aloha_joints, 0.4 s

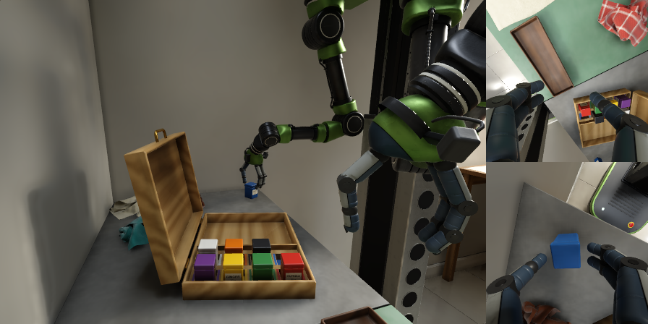R joints 3 -28 118 -39 -66 -116, 330 -305 67, 4 -7 -100, -53 85 -8, 61, tips 0 -40 145, 12 39 147, -12 39 147. L joints 53 8 117 48 -109 121, 396 489 255, 8 -5 -100, 86 -49 9, 69, tips 0 43 145, 12 -42 146, -12 -43 146. Torso joints 728. Base. Camera 639 715 399, -25 -94 -22, -97 26 0
[0.925, 0.143, 2.045, 0.846, -1.910, 2.109, 0.54, 0.000, 0.043, 0.145, 0.012, -0.042, 0.146, -0.012, -0.043, 0.146, 0.049, -0.483, 2.059, -0.680, -1.159, -2.032, 0.49, 0.000, -0.040, 0.145, 0.012, 0.039, 0.147, -0.012, 0.039, 0.147, 0.728, 0.000, 0.000, 0.000]

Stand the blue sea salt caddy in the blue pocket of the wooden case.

[0.925, 0.143, 2.045, 0.846, -1.910, 2.109, 0.55, 0.000, 0.044, 0.145, 0.012, -0.042, 0.146, -0.012, -0.043, 0.146, 0.051, -0.481, 2.026, -0.694, -1.131, -2.010, 0.49, 0.000, -0.040, 0.145, 0.012, 0.039, 0.147, -0.012, 0.039, 0.147, 0.728, 0.000, 0.000, 0.000]
